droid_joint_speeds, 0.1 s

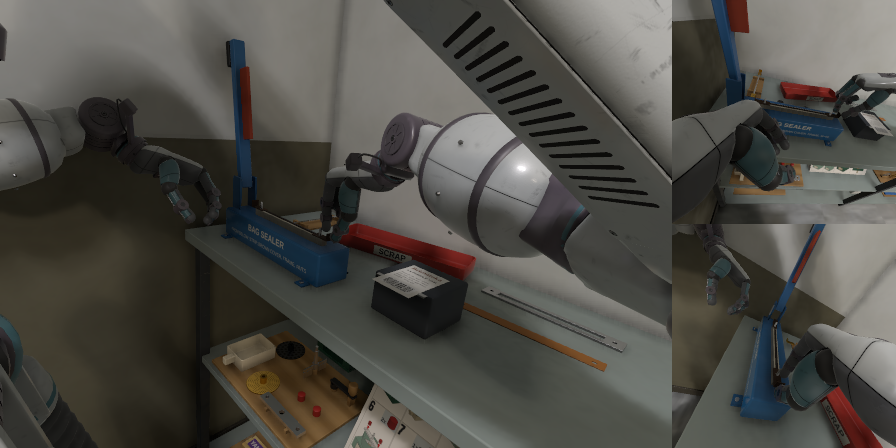R joints 49 42 -65 121 64 -47 -9, 467 63 113, 0 26 -97, 27 93 25, 6, tips 21 40 153, 24 77 155, 9 55 93. L joints -32 15 30 140 66 -66 18, 293 273 107, 6 -71 -70, -98 -19 11, 30, tips 21 -33 153, 30 -83 155, 6 -83 155. Torso joints 554. Base. Camera -27 -439 334, 68 68 -29, 72 -68 10

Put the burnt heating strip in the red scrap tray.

[-0.02, -0.01, -0.01, -0.03, -0.01, 0.02, -0.02, 0.95, 0.000, 0.000, 0.000, 0.000, 0.000, 0.000, 0.000, 0.000, 0.000, 0.00, 0.00, 0.00, 0.00, 0.00, 0.00, 0.00, 0.74, 0.000, 0.000, 0.000, 0.000, 0.000, 0.000, 0.000, 0.000, 0.000, 0.000, 0.000, 0.000, 0.00]
